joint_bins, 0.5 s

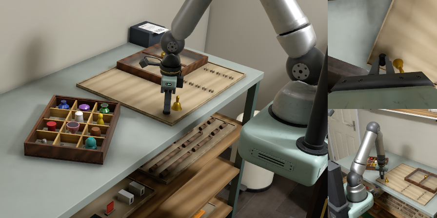R joints -2 32 15 125 -19 25 2, 432 108 41, -1 0 -100, 50 -86 -1, 16. Torso joints 525. Camera -344 1392 834, 46 -75 -47, -83 -56 8

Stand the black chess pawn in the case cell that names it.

115 116 146 102 137 168 141 1 128
